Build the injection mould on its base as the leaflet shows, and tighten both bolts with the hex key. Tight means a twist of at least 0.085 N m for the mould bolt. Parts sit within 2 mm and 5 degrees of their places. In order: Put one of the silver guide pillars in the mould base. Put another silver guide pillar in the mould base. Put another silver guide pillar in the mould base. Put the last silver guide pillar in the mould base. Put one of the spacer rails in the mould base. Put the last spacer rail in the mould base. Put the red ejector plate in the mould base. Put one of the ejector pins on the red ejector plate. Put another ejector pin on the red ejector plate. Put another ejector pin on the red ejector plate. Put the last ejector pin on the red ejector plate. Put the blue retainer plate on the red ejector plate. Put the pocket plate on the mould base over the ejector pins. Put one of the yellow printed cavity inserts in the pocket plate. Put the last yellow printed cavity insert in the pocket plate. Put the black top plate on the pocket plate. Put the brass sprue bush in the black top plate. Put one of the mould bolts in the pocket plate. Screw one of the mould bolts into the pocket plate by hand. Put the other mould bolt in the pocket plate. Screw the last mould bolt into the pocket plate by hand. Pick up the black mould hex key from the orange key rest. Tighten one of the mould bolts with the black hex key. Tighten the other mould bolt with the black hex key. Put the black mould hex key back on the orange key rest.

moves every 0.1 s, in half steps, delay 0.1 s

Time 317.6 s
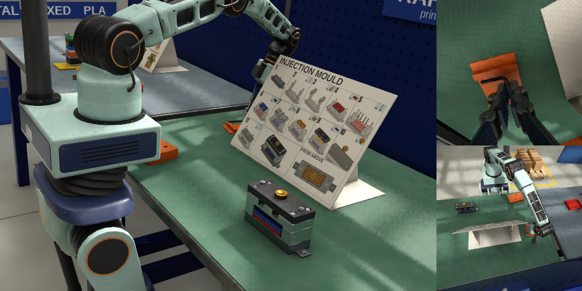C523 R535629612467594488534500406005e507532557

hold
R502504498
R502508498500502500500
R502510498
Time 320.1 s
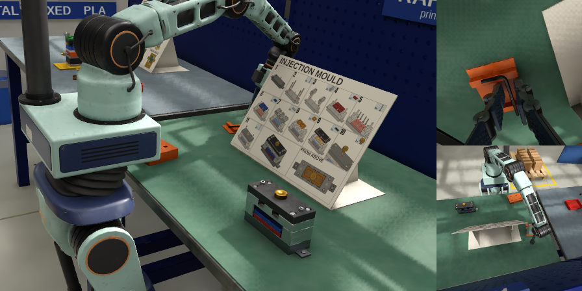C523 R536633611467594489533500406018e507533556

R498464500
R495448505500498498500
R480432517503494494500
R462424529506490487540
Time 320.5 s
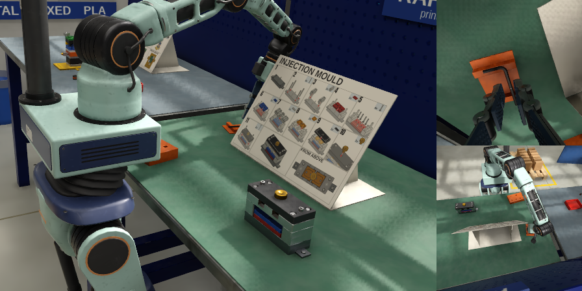C523 R535624612468594489534500406018e504525556

R446418537510486483540
R439418538512484480540
R433428525512482480540
R426442506510482481540
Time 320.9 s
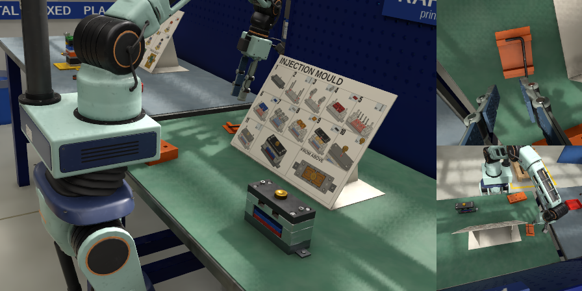C523 R523606620482598494544502410049e490504553

R425462480510482481527
R429482463508482481500
R449498462504488485500
R470506474503492492500
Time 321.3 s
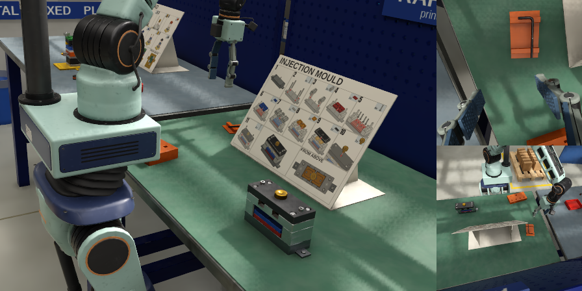C523 R507599615498600499556501417083e476487545

R488506487
R496502497
hold
hold
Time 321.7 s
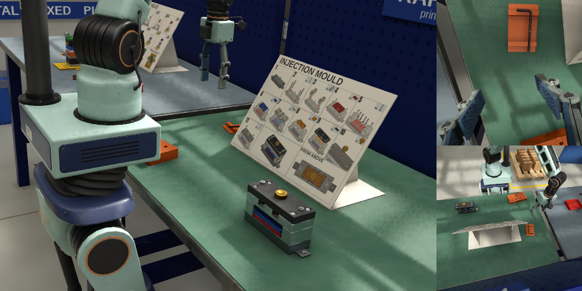C523 R505600613501600500558500418083e475485543

hold
hold
hold
hold
